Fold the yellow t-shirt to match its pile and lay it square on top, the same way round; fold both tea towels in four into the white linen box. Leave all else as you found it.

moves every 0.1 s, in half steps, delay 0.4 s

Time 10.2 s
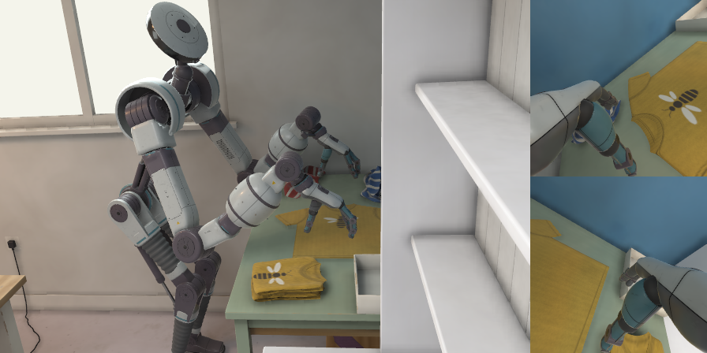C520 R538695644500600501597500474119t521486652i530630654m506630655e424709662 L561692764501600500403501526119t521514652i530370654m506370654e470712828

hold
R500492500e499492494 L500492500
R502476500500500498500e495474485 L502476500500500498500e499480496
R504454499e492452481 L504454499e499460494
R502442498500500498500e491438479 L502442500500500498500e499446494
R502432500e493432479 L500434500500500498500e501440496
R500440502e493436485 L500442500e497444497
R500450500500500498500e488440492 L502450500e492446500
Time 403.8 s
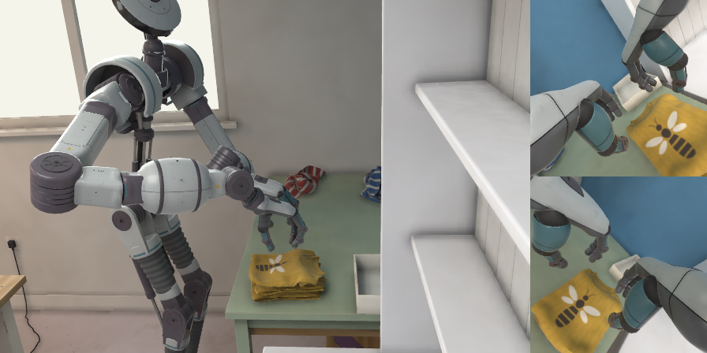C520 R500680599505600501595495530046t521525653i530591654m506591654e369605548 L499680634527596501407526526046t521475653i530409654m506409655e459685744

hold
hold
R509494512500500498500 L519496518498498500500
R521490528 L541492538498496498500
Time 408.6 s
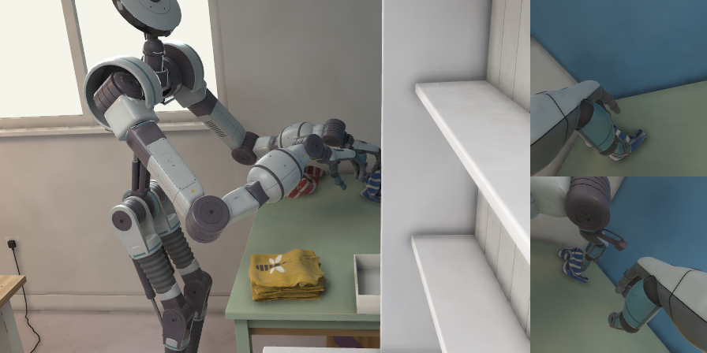C520 R565678705531594515584466543046t521525653i530591654m506591654e446663609 L595692759519598508410521461062t521495655i526387656m507439626e468674810

hold
hold
L503506497500498502500t500494502i500501501
L507510494499494504500t500490501i500504501
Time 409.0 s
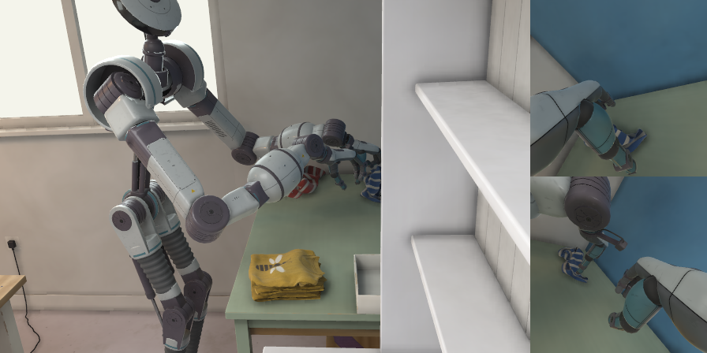C520 R565678706531594515584466543046t521525653i530591654m506591654e446663609 L595692759519598508410521461085t521513652i522370653m509445595e468674810

R500500500 L512516491497492505500t500489501i500507502
L514518491497490505500t500490500i500509501
L512520491497490507500t499491500i499511501
L513520493497488507500t499490500i499510500
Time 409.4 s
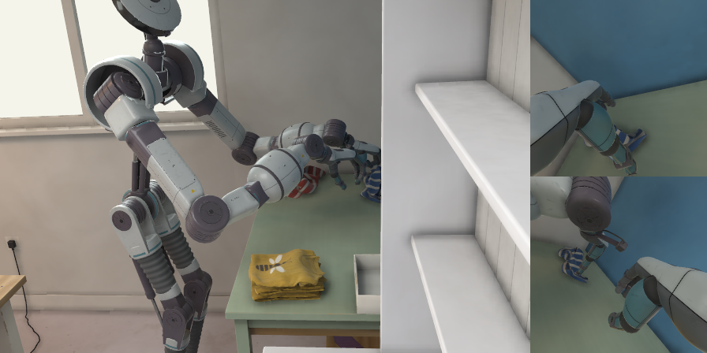C520 R565678706531594515584466543046t521525653i530591654m506591654e446663609 L595694759518598508411519460079t522509653i522372653m509446593e469674808

L513522493497488507500t500489500i500510500
L509524494497488507500t500489500i500510500
L507524494495490507500t500489500i500511500
L505524497495490507500t500490500i500511500
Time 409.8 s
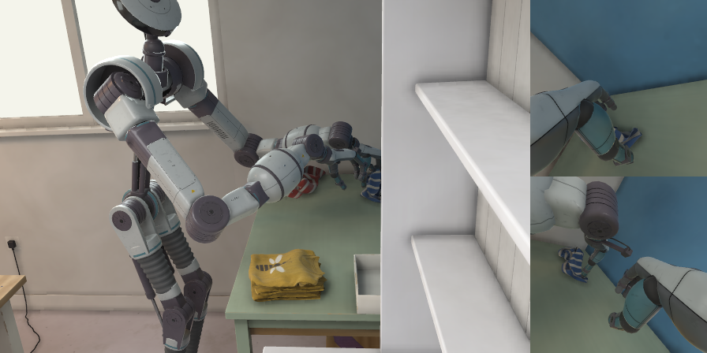C520 R565678706531594515584466543046t521525653i530591654m506591654e446663609 L598698757513599506413514453060t521496653i521385655m509446593e472674802

L506524499497492507500t500491500i500511500
L503526497497494507500t500491500i500510500
L504526499497494505500t500491500i501510500e506498492
L502524500497494505500t500491500i501511500
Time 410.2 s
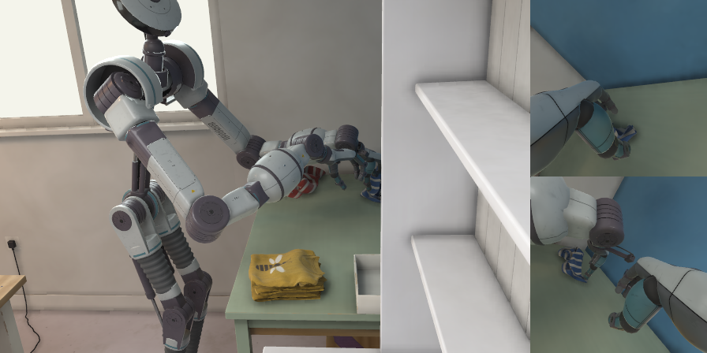C520 R565678705531594515584466543046t521525653i530591654m506591654e446663609 L599703756507600504417508445040t521483653i521399655m509446593e474675796

L502522502497496505500t500491500i501511500
L502518500497496503500t500490500i501510500
L502516500497496503500t501497500i501505500
L500514500t500496500i500504500
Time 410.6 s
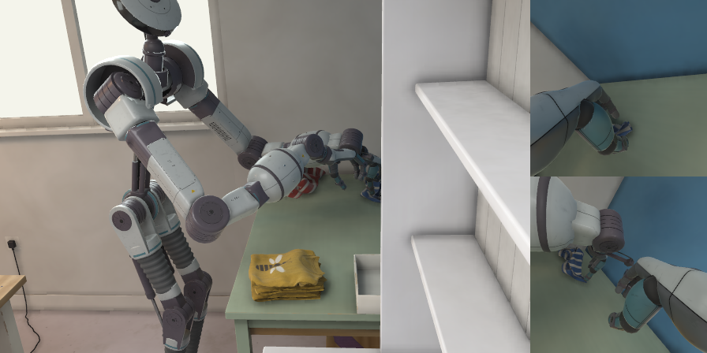C520 R565678705530594515584466543046t521525653i530591654m506591654e446663609 L600708755503600502419503441022t521472653i522412655m509446593e476674794

Lt500498499i500503499
Lt501490497i502510497m500500497
Lt500498500i500501500m500499500
Lt500496499i500504499m500500499
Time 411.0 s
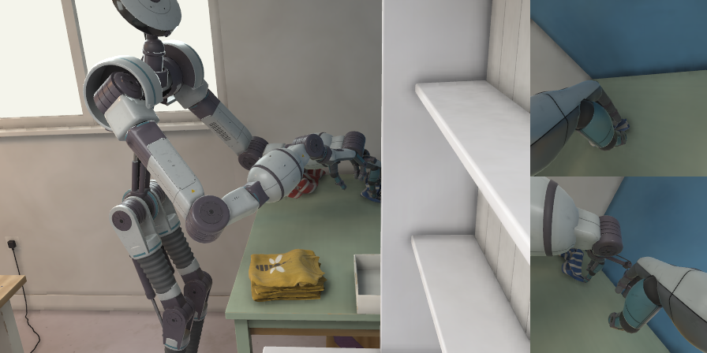C520 R565678706531594515584466543046t521525653i530591654m506591654e446663609 L600712755500600500420500439011t521464653i523421655m509446593e476675792

L500502500t501492498i501508498m500500497
L500508500t500501500i500498500m500500501
L500516500t499505502i499493502
L500520500
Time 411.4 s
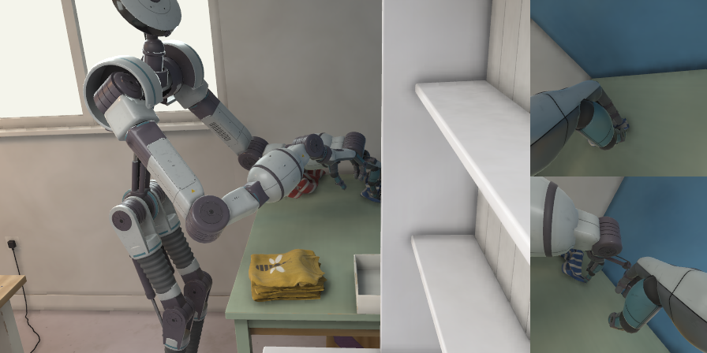C520 R565678706531594515584466543046t521525653i530591654m506591654e446663609 L600712755500600500420500440003t522459652i524426654m509445592e476675792

L500520500
L500518500
L500516500
hold
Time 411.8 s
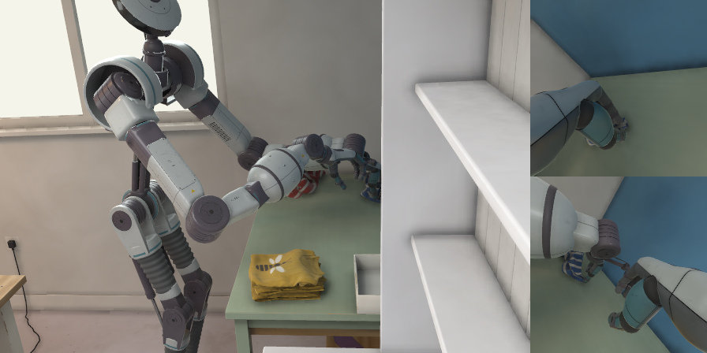C520 R565678706530594515584466543046t521525653i530591654m506591654e446663609 L600715755500600500420500440006t521461653i524423655m509446593e475675792

hold
hold
hold
hold
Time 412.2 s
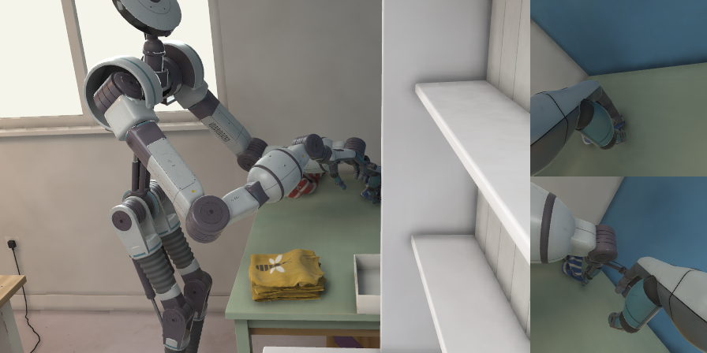C520 R565678706531594515584466543046t521525653i530591654m506591654e446663609 L600718755500600500420500440007t521462654i524423655m509445593e475676791

L500502500
L500504500500500502500
L500506500
L500506500
L500506500
L500506500
L500506500
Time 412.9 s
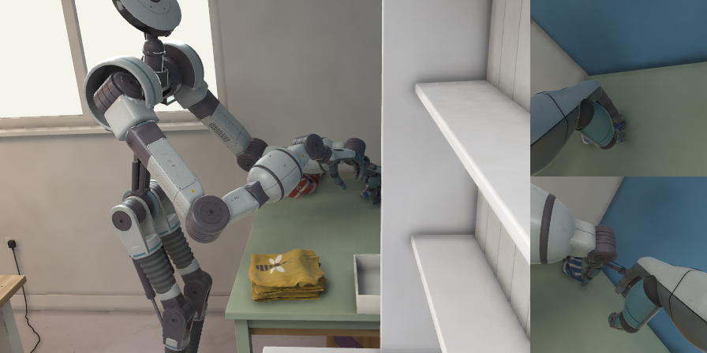C520 R565678706531594515584466543046t521525653i530591654m506591654e446663609 L600718755500600500420500440007t521462654i524423655m509445593e475676791

hold
hold
Lt500495500i500502501
Lt500493500i500504501
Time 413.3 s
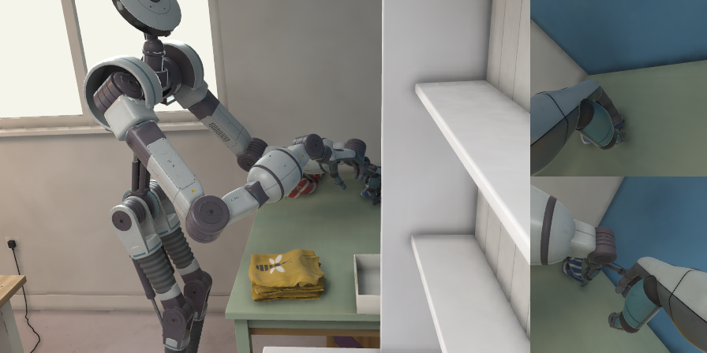C520 R565678706531594515584466543046t521525653i530591654m506591654e446663609 L600719755500600500420500440007t521462654i524423655m509445593e475676791

Lt500493500i500505500
Lt500494500i501507500
Lt500495500i501508500
Lt500495500i501508500
Lt500494499i501509498
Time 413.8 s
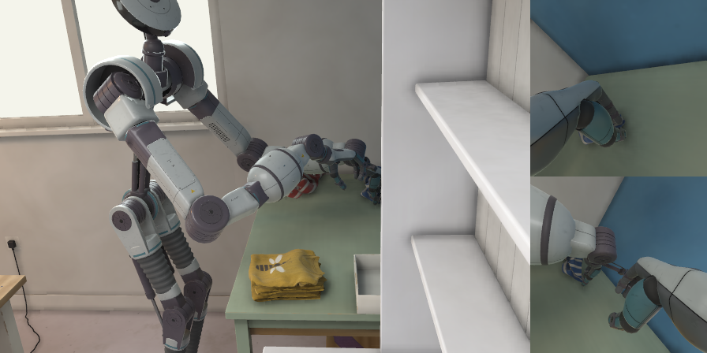C520 R565678706531594515584466543046t521525653i530591654m506591654e446663609 L600719755500600501420500440000t521456654i524426656m509445593e475676791

Lt500494499i501507498
hold
Lt502486495i503515495m500500497
Lt503476490i505525490m500501496
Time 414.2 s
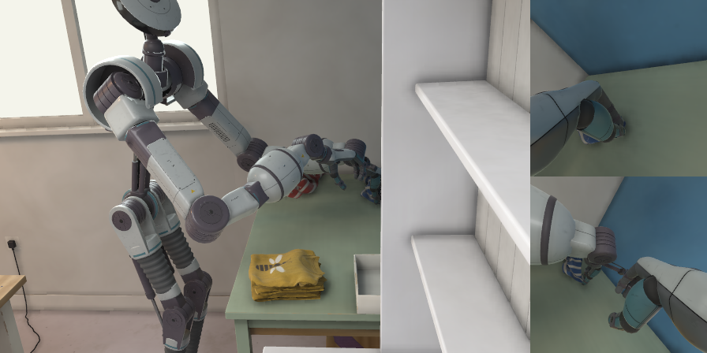C520 R565678706531594515584466543046t521525653i530591654m506591654e446663609 L600719755500600501420500440000t521450654i525433656m509445593e475676791

Lt504469486i506532485
Lm500500496
Lt505469486m500500496
Li506531485m500500496
L498506498m500500496
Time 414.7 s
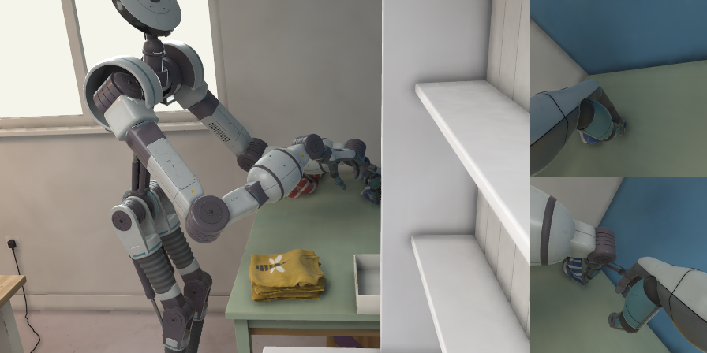C520 R565678706531594515584466543046t521525653i530591654m506591654e446663609 L600719755500600501420500440000t520448653i525435655m509446589e475676791

Lm500500496
Lm500500496
L500506500m500500497
Lm500499497
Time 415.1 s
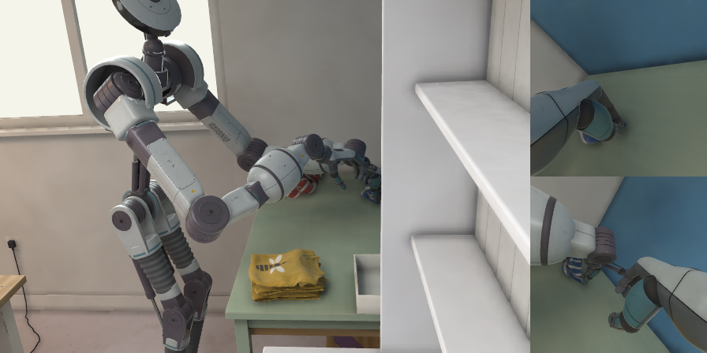C520 R565677706531594515584466543046t521525653i530591654m506591654e446663609 L600719755500600500420500440000t520448653i525436655m509446584e475676791

hold
R500500498 L498492498500502498500m500499499
R494502493503500497500 L497466497503504495500
R490502490505498493500 L497436495506504490500m500499500
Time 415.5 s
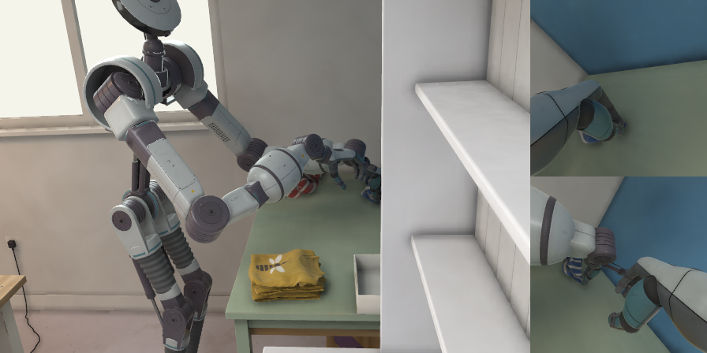C520 R565678706531594515584466543046t521525653i530591654m506591654e446663609 L600719755500600500420500440000t520448653i525436655m509446580e475676791

R482502486504498491500 L494412491508506488500
R480502484504500491500 L491404488508508488500e505488521
R482504486505500493500 L491400488508508488500
R483506487505500493500 L493400487509510486500t502496499i500503499m500501502
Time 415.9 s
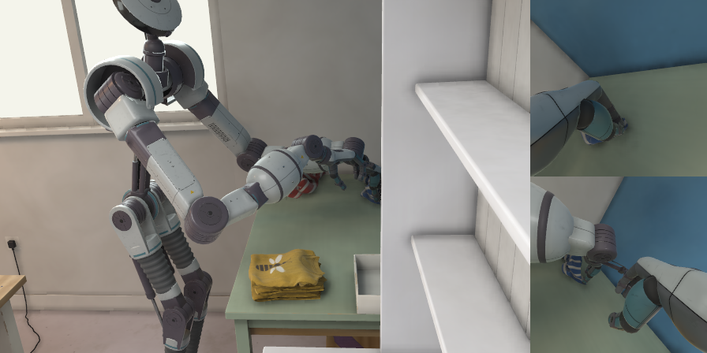C520 R565678705533593517583463542046t521525653i530591654m506591654e444664608 L600712755504600502419504441000t520448653i525436655m509445579e474676792

R484506485504500491500 L490404484509512486500m500501506
R484506485506500490500 L489404480509514484500t502493498i501508498m500501507e509488523
R484502485506500490500 L489400478508514482500t503487495i503514495m500500499e511484522
R483504487505500493500 L489404478510514481500t502495498i501506498e512484518
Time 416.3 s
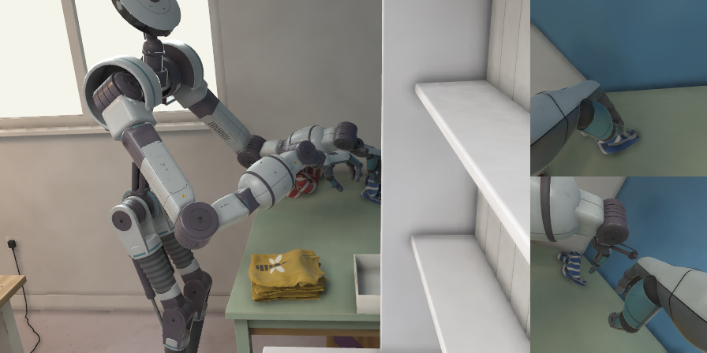C520 R561678701538590519580457541046t521525653i530591654m506591654e437666604 L598691752514599508417516447000t520448653i525435655m509444579e475674797

R483504489505500493500 L490404476510512481500t502500499i500499500m500500498e516482515
R483504489505500493500 L490406476508512482500t501499499i499497501m500501505
R485504487504500491500 L488406474508514482500i500497501m500501508
R487502487504500491500 L488404474508514482500t501496499i500498500m500500508
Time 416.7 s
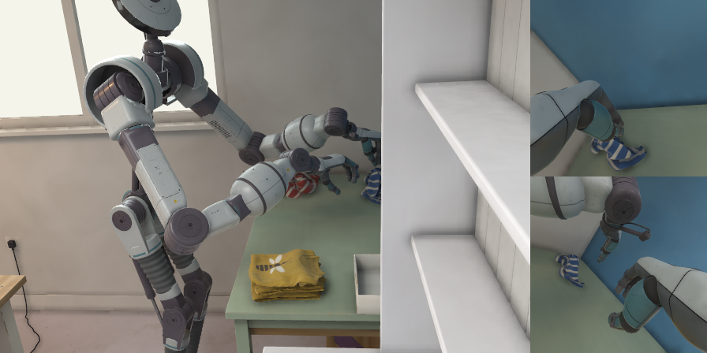C520 R558678699544587523577450540046t521525653i530591654m506591654e429669602 L596670748528595512415531457000t520451654i526437655m509445581e477671801

R485506489504500491500 L488402476508514482500t501494499i501503499m500500503e523476513
R485504489505500493500 L491402477508514482500t502485495i502514495m500500499e525472513
R486504491505500493500 L491404479506512482500t501491497i501509497m500500496e525474511
R488500490505500493500 L492404481504512483500t501497499i500503499m500500496
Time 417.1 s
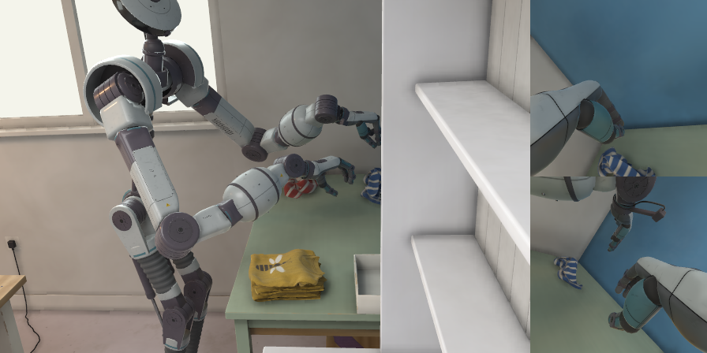C520 R555679696549583525574445538046t521525653i530591654m506591654e423671600 L595650743542589515417545468000t520451653i526434655m509446589e480667803

R488506490505500493500 L490406482504512483500t501498499i500502499m500500496
R490502490503500493500 L490402482502510481500i501502499m500499498
R488504492503500495500 L492402481502510481500e527470502
R490502492503500493500 L492404483504512483500m500500501e528466506
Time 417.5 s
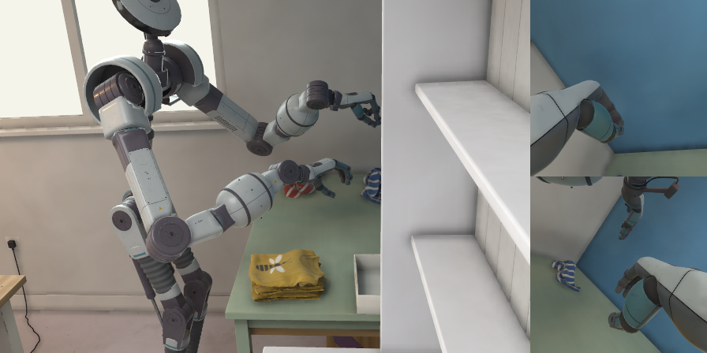C520 R552679694554580528571440536046t521525653i530591654m506591654e416673599 L593629738555582515421557478000t520449653i526435655m509446586e486662805

R490502492505500493500 L492404483504512483500t501498499e528466504
R488504492505500493500 L492406483502512483500e529468500
R490502492503500493500 L492402483502510481500e529466500
R490504492503500495500 L493406485502510481500e527468500
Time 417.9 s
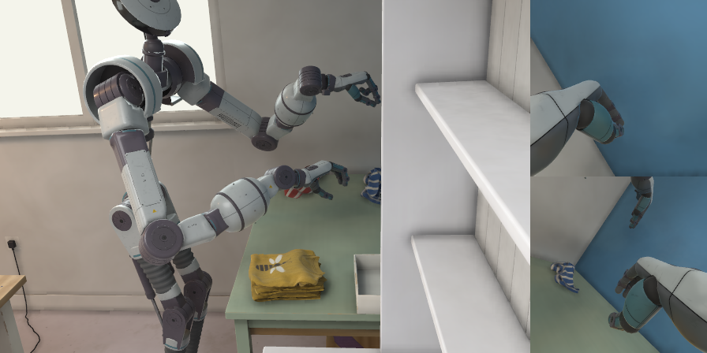C520 R550680692557576529568435535046t521525653i530591654m506591654e411674598 L592607734567574512428568485000t520449652i526434655m509445584e491656805

R492500494503500495500 L493414485502510483500e524468499
R493504495503500495500 L495432489503510487500
R495502497 L496442491502508489500
R496500499502500498500 L497462495500504492500
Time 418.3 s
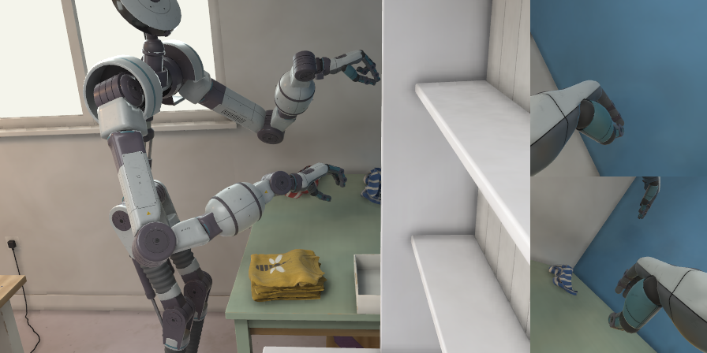C520 R548680691561573531565431533046t521525653i530591654m506591654e406676598 L590586731576564508436577492000t520450652i526434655m509446585e498649805

L500482498
R500500500
hold
hold
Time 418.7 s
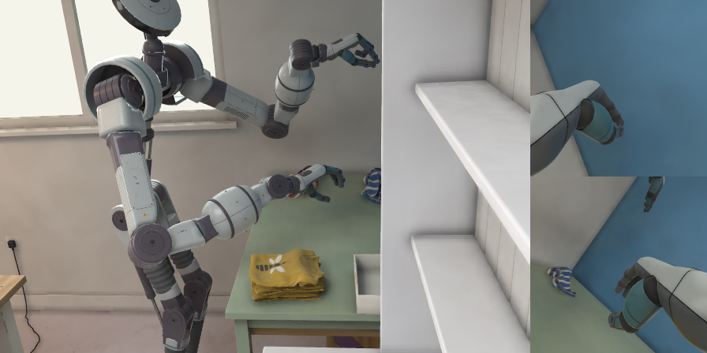C520 R546680690563571532563429532046t521525653i530591654m506591654e403677599 L589574729581558505442581496000t520450652i526434655m509446585e501644804

Lt501500500i500499501m500500501
Lt501510502i499483504m499502514
Lt499533504i500461503m498489543
Lt501547503i503447499m497455563
Lt501548499i505452495m498427551
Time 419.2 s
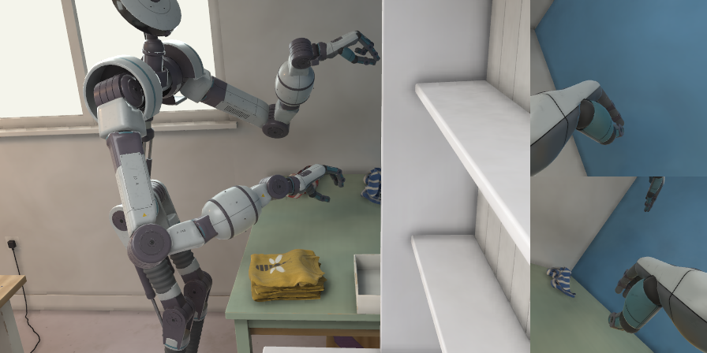C520 R546680690563571532563429532046t521525653i530591654m506591654e403677599 L589573729582557504443582496000t520450652i526433656m509446585e501644804

Lt501533496m499437524
Lt500520495
Li500497499m500488499
Lt500504499
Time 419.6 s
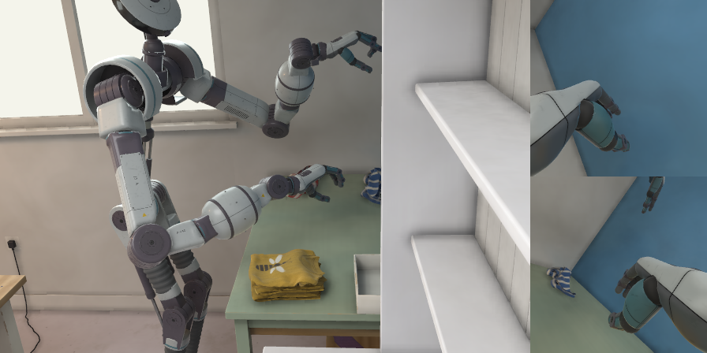C520 R546680690563571532563429532046t521525653i530591654m506591654e403677599 L589573729582557504443582496081t521495656i528381657m506405651e501644804

Lt500501500
L500502500t500493502i500506502m500501500
L501522504499498504500t500489502i500509502m500505500
L504548507498494511500t500488501i500511501m500508500e488516503
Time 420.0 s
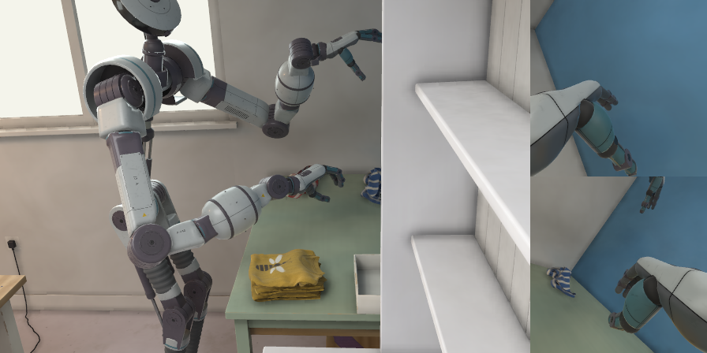C520 R546680690563571532563429532046t521525653i530591654m506591654e403677599 L589573729582557504443582496119t521514651i530369653m506370655e501644804

L507572511497490515500t501489500i500511500m500510500e482524502
L507586515498488517500i500510499m500511500e478530501
L508596517496488517500i500510500m500511500e473536500
L508598519496488519500t500499498i500510500m500511500e473536500
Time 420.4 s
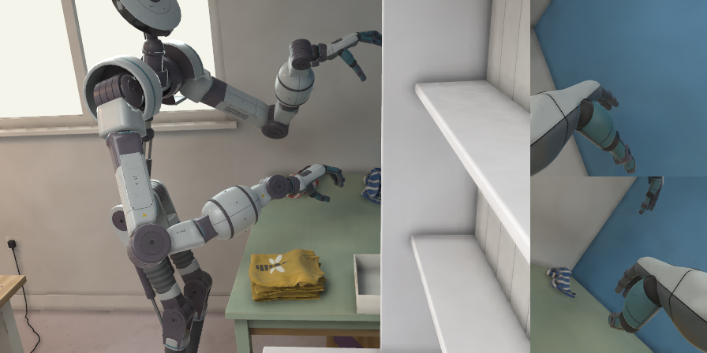C520 R546680690563571533563429532046t521525653i530591654m506591654e403677599 L590578729580560505440580495109t521506653i530379655m506375654e500646804

L508598519496488519500t499495500i500510500m500510500e473532498
L508598519497486521500t499491500i500510500m500511500e474530496
L508600517496486519500t500489500i500511500m500511500e474530494
R500502500 L508600519498486519500t500489500i500511500m500511500e476528493
